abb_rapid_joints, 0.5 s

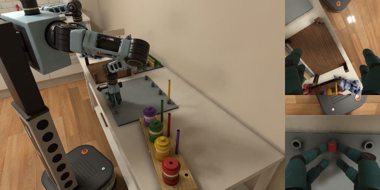R joints 74 55 -123 127 51 -62 18, 283 -189 35, -1 0 -100, 39 92 0, 17, tips 18 -17 131, 19 17 131, -19 16 131, -19 -16 131. L joints 84 65 -76 125 -90 99 -172, 395 234 296, 4 3 -100, -62 78 0, 112, tips 19 66 131, 19 -66 131, -19 -66 131, -19 66 131. Torso joints 752. Base. Camera -285 -974 707, 60 58 -55, 68 -73 -5
T_ROB_R: MoveAbsJ [73.9,54.7,-122.7,126.6,51.4,-61.6,17.6], vmax, fine, tool0;
T_ROB_R: g_MoveTo 17.3;
T_ROB_R: Set_thumb [18.4,-16.9,130.8];
T_ROB_R: Set_index [18.6,16.6,130.9];
T_ROB_R: Set_middle [-18.6,16.0,131.2];
T_ROB_R: Set_ring [-18.6,-16.2,131.0];
T_ROB_L: MoveAbsJ [84.1,65.3,-76.2,125.4,-90.0,98.6,-171.9], vmax, fine, tool0;
T_ROB_L: g_MoveTo 111.7;
T_ROB_L: Set_thumb [18.5,66.1,131.0];
T_ROB_L: Set_index [18.6,-66.1,131.0];
T_ROB_L: Set_middle [-18.6,-66.1,131.0];
T_ROB_L: Set_ring [-18.6,66.1,131.0];
Set_torso [751.9];
Set_base [0.0,0.0,0.0];

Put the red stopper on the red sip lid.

T_ROB_R: MoveAbsJ [73.5,54.1,-123.0,126.0,50.6,-61.5,18.1], vmax, fine, tool0;
T_ROB_R: g_MoveTo 16.7;
T_ROB_R: Set_thumb [18.4,-16.6,131.0];
T_ROB_R: Set_index [18.6,17.0,131.1];
T_ROB_R: Set_middle [-18.6,6.8,131.2];
T_ROB_R: Set_ring [-18.6,-6.9,131.1];
Set_base [0.1,0.1,0.0];
